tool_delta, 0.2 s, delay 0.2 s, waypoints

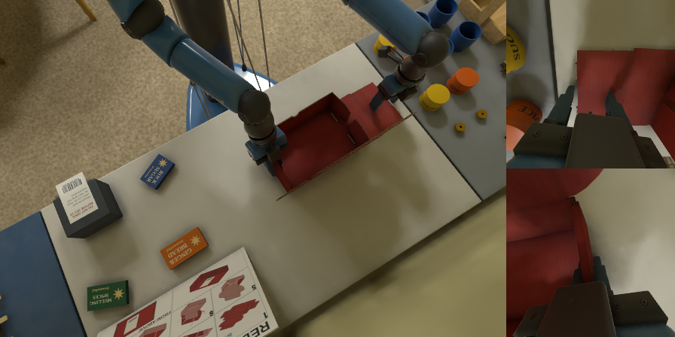R 38 779 212, 24 89 -39, -85 0 -53, 13. L 365 790 419, -6 100 -3, -91 -6 -41, 57. Base. Camera 804, -3 96 26, 100 3 0

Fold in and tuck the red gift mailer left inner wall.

R493500513500501500495 L504509501498500501499 B500500499
